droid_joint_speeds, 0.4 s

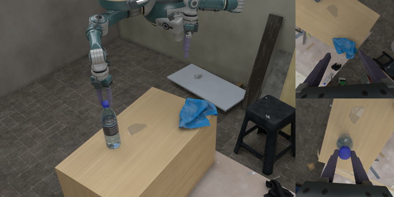R joints 94 58 -106 53 -81 81 -147, 381 -441 626, 0 0 -100, 63 77 0, 34. L joints 94 11 -76 102 -86 94 -17, 286 -33 733, 4 -16 -99, -95 31 -9, 80. Torso joints 1120. Camera 1634 -569 1549, -78 20 -59, 30 95 -8

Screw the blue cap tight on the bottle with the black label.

[-0.02, -0.01, 0.01, -0.03, 0.00, 0.00, 1.91, 0.99, 0.00, 0.00, 0.00, 0.00, 0.00, 0.00, 0.00, 0.00, 0.000]
